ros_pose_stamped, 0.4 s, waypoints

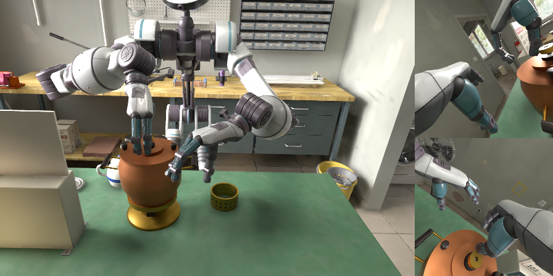R 808 -79 1117, 11 1 -99, 99 9 11, 44, tips 22 26 154, 30 90 154, 6 90 155. L 900 54 1078, 33 -37 -87, -58 64 -50, 116, tips 21 10 153, 30 -127 155, 6 -126 155. Base. Camera 1518 78 1482, -90 2 -43, 1 100 2
right_pose: {position: {x: 0.8078, y: -0.0794, z: 1.1172}, orientation: {x: 0.672, y: 0.738, z: 0.040, w: 0.036}}
right_gripper: {position: 0.0435}
right_thumb: {thumb_x: 0.0217, thumb_y: 0.0264, thumb_z: 0.1535}
right_index: {index_x: 0.0304, index_y: 0.0902, index_z: 0.1543}
right_middle: {middle_x: 0.0057, middle_y: 0.0905, middle_z: 0.1545}
left_pose: {position: {x: 0.8996, y: 0.0544, z: 1.0776}, orientation: {x: -0.348, y: 0.902, z: -0.241, w: 0.089}}
left_gripper: {position: 0.1162}
left_thumb: {thumb_x: 0.0211, thumb_y: 0.0102, thumb_z: 0.1528}
left_index: {index_x: 0.0295, index_y: -0.1265, index_z: 0.1546}
left_middle: {middle_x: 0.0055, middle_y: -0.1263, middle_z: 0.1548}
base: {forward: 0.0000, left: 0.0000, turn_left: 0.000}

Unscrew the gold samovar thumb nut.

right_pose: {position: {x: 0.7776, y: -0.0572, z: 1.1168}, orientation: {x: 0.672, y: 0.738, z: 0.041, w: 0.036}}
right_gripper: {position: 0.0483}
right_thumb: {thumb_x: 0.0209, thumb_y: 0.0213, thumb_z: 0.1534}
left_pose: {position: {x: 0.8994, y: 0.0544, z: 1.0777}, orientation: {x: -0.348, y: 0.902, z: -0.241, w: 0.089}}
left_gripper: {position: 0.1164}
left_thumb: {thumb_x: 0.0211, thumb_y: 0.0104, thumb_z: 0.1527}
left_index: {index_x: 0.0296, index_y: -0.1265, index_z: 0.1548}
left_middle: {middle_x: 0.0056, middle_y: -0.1265, middle_z: 0.1548}
base: {forward: -0.0001, left: 0.0001, turn_left: 0.000}
